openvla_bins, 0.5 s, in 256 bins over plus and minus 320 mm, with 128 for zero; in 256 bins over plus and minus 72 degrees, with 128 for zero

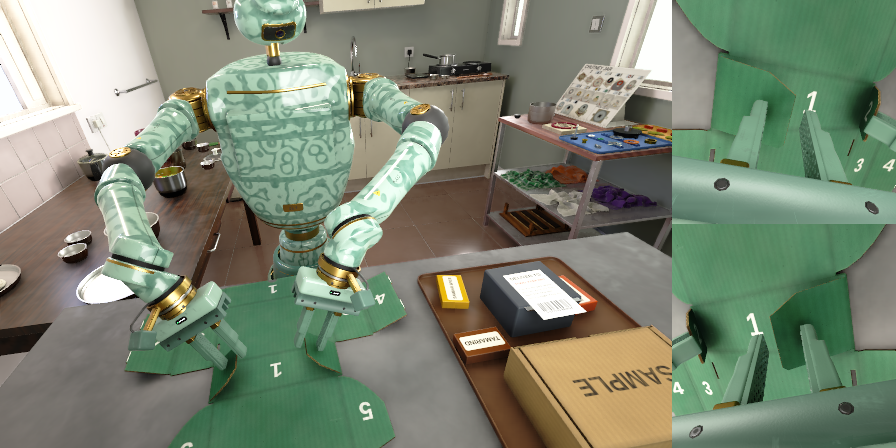R -176 218 562, 53 78 34, -84 53 11, 30. L -44 198 576, -34 91 22, -91 -26 -33, 30. Base. Camera 509, -7 -86 -50

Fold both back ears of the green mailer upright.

129 130 129 127 126 131 69 128 130 129 130 130 125 69 128 128 128
